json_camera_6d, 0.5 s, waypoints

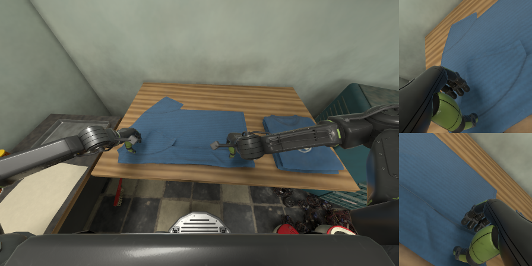R 140 80 607, 0 62 78, 4 -78 62, 41, tips 15 18 124, 21 75 125, 4 75 125, -13 75 121, -28 77 109. L -297 59 624, 0 63 78, -6 78 -63, 42, tips 15 -18 124, 21 -75 125, 4 -75 126, -13 -76 122, -28 -77 109. Base. Head 0 52. Camera 596, 0 -62 -79
{"right": {"position": [0.140, 0.080, 0.607], "rotation": [-0.999, -0.026, 0.027, 0.037, -0.783, 0.621], "gripper": 0.041, "thumb": [0.015, 0.018, 0.124], "index": [0.021, 0.075, 0.125], "middle": [0.004, 0.075, 0.125], "ring": [-0.013, 0.075, 0.121], "little": [-0.028, 0.077, 0.109]}, "left": {"position": [-0.297, 0.059, 0.624], "rotation": [0.998, 0.042, -0.038, -0.056, 0.776, -0.629], "gripper": 0.042, "thumb": [0.015, -0.018, 0.124], "index": [0.021, -0.075, 0.125], "middle": [0.004, -0.075, 0.126], "ring": [-0.013, -0.076, 0.122], "little": [-0.028, -0.077, 0.109]}, "base": [0.000, 0.000, 0.000], "head": [0.001, 0.902]}

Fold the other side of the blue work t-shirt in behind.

{"right": {"position": [0.166, -0.034, 0.621], "rotation": [-0.995, 0.076, -0.061, -0.097, -0.779, 0.619], "gripper": 0.041, "thumb": [0.015, 0.018, 0.124], "index": [0.021, 0.075, 0.125], "middle": [0.004, 0.075, 0.125], "ring": [-0.013, 0.075, 0.121], "little": [-0.027, 0.078, 0.110]}, "left": {"position": [-0.304, -0.054, 0.647], "rotation": [0.996, -0.068, 0.049, 0.084, 0.779, -0.622], "gripper": 0.042, "thumb": [0.015, -0.018, 0.124], "index": [0.021, -0.075, 0.125], "middle": [0.004, -0.075, 0.126], "ring": [-0.013, -0.076, 0.122], "little": [-0.028, -0.077, 0.109]}, "base": [0.000, 0.000, 0.000], "head": [0.001, 0.901]}
